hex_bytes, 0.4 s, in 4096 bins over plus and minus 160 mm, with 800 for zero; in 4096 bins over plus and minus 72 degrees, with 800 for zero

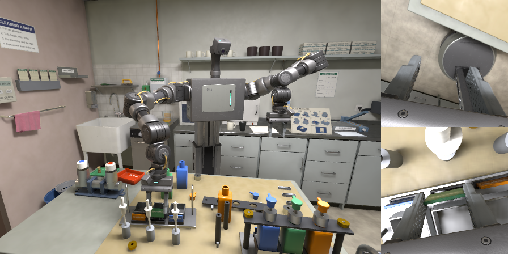R -124 468 593, -1 96 -27, -100 0 6, 49. L 461 291 964, 0 100 0, -100 0 -2, 60. Base. Camera 553, 0 25 97, 100 0 0

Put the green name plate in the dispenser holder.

7B28188A68077ED803A53800800800800800800741800800800
